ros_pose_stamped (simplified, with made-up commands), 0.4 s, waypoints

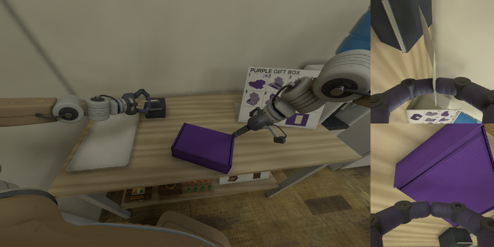R 464 -57 140, 8 42 -90, -78 59 20, 0, tips 0 -9 129, 0 5 130. L 529 361 160, 88 -24 -40, 45 21 87, 0, tips 0 10 130, 0 -3 130. Base. Head 19 45. Camera 105 29 518, 66 23 -71, 33 -94 0
right_pose: {position: {x: 0.4643, y: -0.0568, z: 0.1403}, orientation: {x: -0.417, y: 0.882, z: 0.177, w: 0.130}}
right_gripper: {position: 0.0000}
right_thumb: {thumb_x: 0.0000, thumb_y: -0.0089, thumb_z: 0.1294}
right_index: {index_x: 0.0000, index_y: 0.0047, index_z: 0.1300}
left_pose: {position: {x: 0.5285, y: 0.3607, z: 0.1603}, orientation: {x: 0.575, y: 0.607, z: 0.257, w: 0.485}}
left_gripper: {position: 0.0000}
left_thumb: {thumb_x: 0.0000, thumb_y: 0.0098, thumb_z: 0.1299}
left_index: {index_x: 0.0000, index_y: -0.0025, index_z: 0.1301}
base: {forward: 0.0000, left: 0.0000, turn_left: 0.000}
head: {pan: 0.338, tilt: 0.786}

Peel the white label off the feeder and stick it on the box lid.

right_pose: {position: {x: 0.4729, y: -0.0500, z: 0.1384}, orientation: {x: -0.549, y: 0.794, z: 0.196, w: 0.172}}
right_thumb: {thumb_x: 0.0000, thumb_y: -0.0077, thumb_z: 0.1287}
right_index: {index_x: 0.0000, index_y: 0.0024, index_z: 0.1284}
left_pose: {position: {x: 0.5061, y: 0.2807, z: 0.1623}, orientation: {x: 0.607, y: 0.575, z: 0.229, w: 0.498}}
left_gripper: {position: 0.0003}
left_thumb: {thumb_x: 0.0000, thumb_y: 0.0067, thumb_z: 0.1278}
left_index: {index_x: 0.0000, index_y: 0.0016, index_z: 0.1281}
head: {pan: 0.336, tilt: 0.786}
